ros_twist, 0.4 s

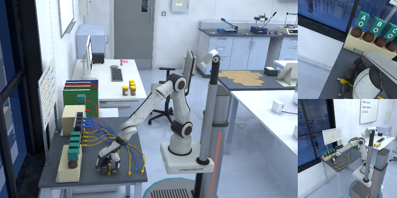R 561 296 4, -7 25 -97, 99 -11 -10, 5, tips 24 48 155, 26 86 157, 9 62 105, -14 57 94, -30 55 84. Base. Camera 559 1735 1109, -14 -91 -40, -99 13 4

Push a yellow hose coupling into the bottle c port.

twist: {linear: {x: 0.011, y: -0.002, z: -0.016}, angular: {x: 0.00, y: 0.00, z: 0.00}}
gripper: {position: 0.005}
thumb: {thumb_x: 0.000, thumb_y: 0.000, thumb_z: 0.000}
index: {index_x: 0.000, index_y: 0.000, index_z: 0.000}
middle: {middle_x: 0.000, middle_y: 0.000, middle_z: 0.000}
ring: {ring_x: 0.000, ring_y: 0.000, ring_z: 0.000}
little: {little_x: 0.000, little_y: 0.000, little_z: 0.000}
cmd_vel: {linear: {x: 0.000, y: 0.000}, angular: {z: 0.000}}
